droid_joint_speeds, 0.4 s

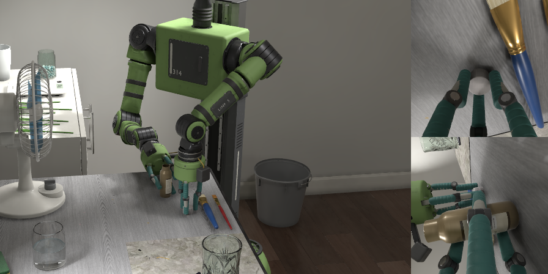R joints 18 3 -49 98 -158 31 -125, 486 183 38, 56 79 -24, 29 -46 -84, 46. L joints -66 146 33 81 122 -54 74, 539 286 21, 0 0 -100, -75 67 0, 26. Torso joints 611. Camera 1935 1196 895, -79 -49 -37, -54 84 4

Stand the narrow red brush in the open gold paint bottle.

[0.00, 0.00, 0.00, 0.00, 0.00, 0.00, 0.00, 0.67, -0.01, 0.00, 0.01, -0.01, 0.00, 0.00, -0.01, 0.61, 0.000]
